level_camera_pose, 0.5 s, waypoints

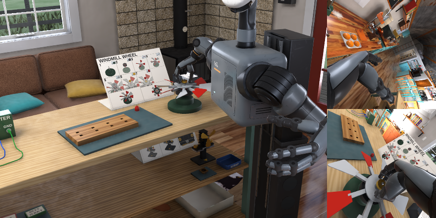R 95 616 1909, 0 100 0, -99 0 17, 37, tips 17 20 124, 26 74 125, 6 74 125, -13 40 67. L 223 364 708, -97 1 22, 21 -34 92, 96, tips 17 13 122, 29 -106 123, 6 -107 125, -18 -107 121. Base. Camera 772, -1 38 93, 100 3 0
R524654727500600500401500517037t500500500i500500500m500500500r500500500 L556591427403501522521466592096t500500500i500500500m500500500r500500500 B500500500

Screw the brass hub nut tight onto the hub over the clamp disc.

R524653728500600500420500440031t500504500i500495500m500497500r500499500
